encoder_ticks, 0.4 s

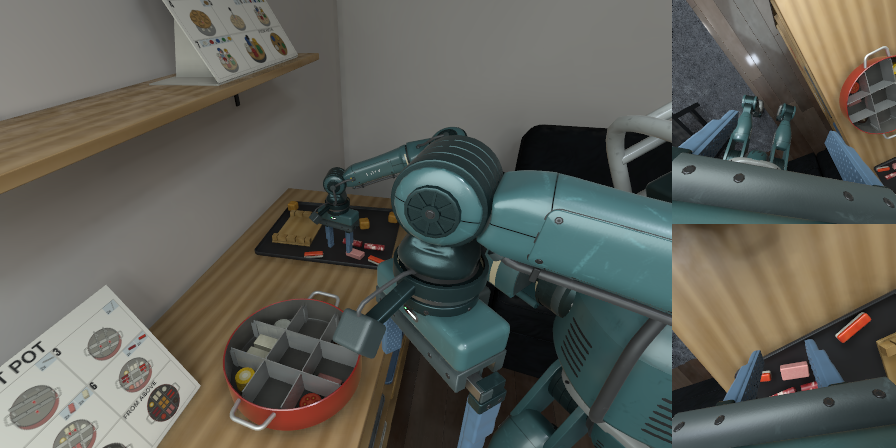R joints 39 115 -68 79 -64 69 -69, 199 -704 101, 0 0 -100, 53 -85 0, 53. L joints 143 -4 -114 61 -32 98 -123, 413 -52 402, 0 0 -100, 0 -100 0, 110. Torso joints 318. Base. Camera 574 121 725, -35 -78 -52, -90 44 -6
2488,3357,1269,2942,1320,2834,1258,53,3675,2002,749,2738,1684,3157,644,110,318,0,0,2048

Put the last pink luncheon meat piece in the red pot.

2532,3376,1146,2838,1388,2825,1113,53,3675,2002,748,2737,1683,3157,644,110,318,0,0,2048
